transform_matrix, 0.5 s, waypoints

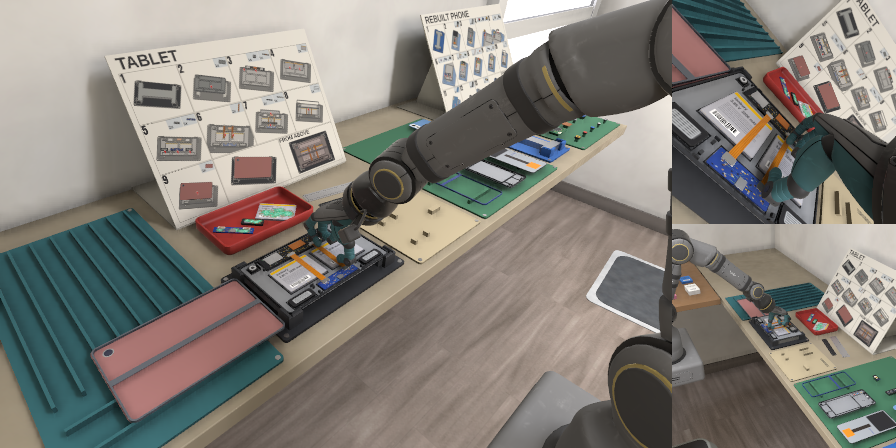R 503 -22 876, 0 0 -100, 100 0 0, 24, tips 13 14 90, 13 65 91, 6 37 62. Base. Camera 123 352 1303, 58 -59 -57, -69 -72 4
matrix: -0.001 1.000 0.003 0.503 1.000 0.001 -0.001 -0.022 -0.001 0.003 -1.000 0.876; gripper: 0.024; thumb: 0.013 0.014 0.090; index: 0.013 0.065 0.091; middle: 0.006 0.037 0.062
base: 0.000 0.000 0.000

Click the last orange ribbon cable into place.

matrix: -0.009 1.000 -0.001 0.503 1.000 0.009 0.002 -0.022 0.002 -0.001 -1.000 0.885; thumb: 0.014 0.014 0.090
